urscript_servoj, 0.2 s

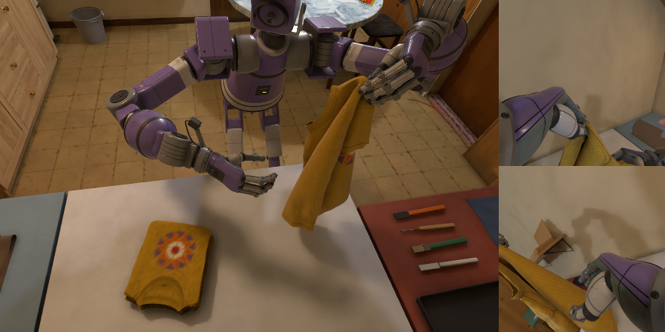R joints 88 63 -49 105 129 -38 33, 527 -113 1126, -19 95 -23, 98 20 1, 46, tips 15 17 124, 21 78 125, 4 78 125, -12 78 121. L joints 129 41 -47 92 92 -68 53, 538 58 1352, 9 -74 -67, -92 20 -34, 0, tips 16 -40 125, 22 -52 126, 6 -48 126, -12 -47 122. Torso joints 391. Base. Camera 948 -264 1695, -60 16 -79, 18 98 5
servoj([1.5313, 1.1068, -0.8534, 1.8366, 2.2537, -0.6597, 0.5844]) # right
rq_move(132) # right
set_thumb([0.015, 0.017, 0.124]) # right
set_index([0.021, 0.078, 0.125]) # right
set_middle([0.004, 0.078, 0.125]) # right
set_ring([-0.012, 0.078, 0.121]) # right
servoj([2.2589, 0.7138, -0.8208, 1.6104, 1.6017, -1.1928, 0.9282]) # left
rq_move(255) # left
set_thumb([0.016, -0.040, 0.125]) # left
set_index([0.022, -0.052, 0.126]) # left
set_middle([0.006, -0.048, 0.126]) # left
set_ring([-0.012, -0.047, 0.122]) # left
set_torso([0.391])
set_base([0.000, 0.000, 0.0000])

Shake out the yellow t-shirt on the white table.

servoj([1.5075, 1.1593, -0.8859, 1.9602, 2.1956, -0.5267, 0.6824]) # right
rq_move(153) # right
set_thumb([0.015, 0.018, 0.124]) # right
set_index([0.021, 0.075, 0.125]) # right
set_middle([0.004, 0.075, 0.125]) # right
set_ring([-0.012, 0.075, 0.121]) # right
set_thumb([0.019, -0.075, 0.108]) # left
set_index([0.019, -0.031, 0.116]) # left
set_middle([0.005, -0.037, 0.120]) # left
